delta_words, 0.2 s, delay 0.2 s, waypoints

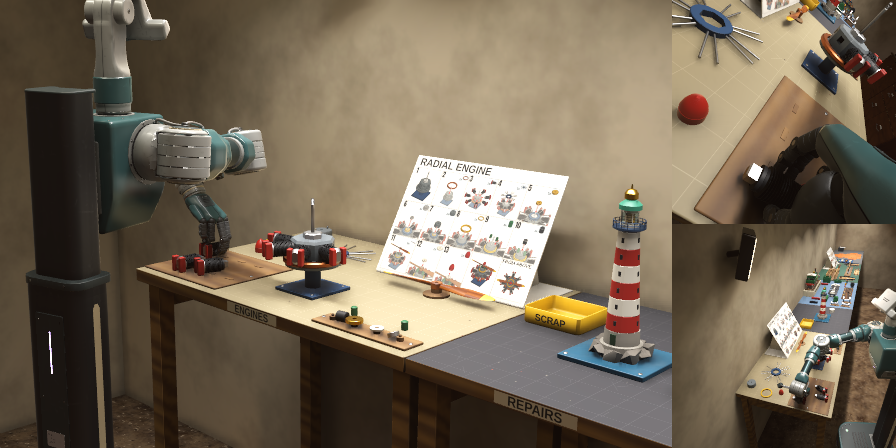R -300 607 2418, 1 100 -1, 71 -1 -70, 29, tips 15 23 124, 24 67 125, 6 68 125, -10 40 65, -21 39 59. Base. Camera 1433, 0 22 98, 100 0 0

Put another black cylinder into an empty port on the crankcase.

R left 1 up 7 close 16t502521494i499491498m499490497r500500496l500500497 B500500500
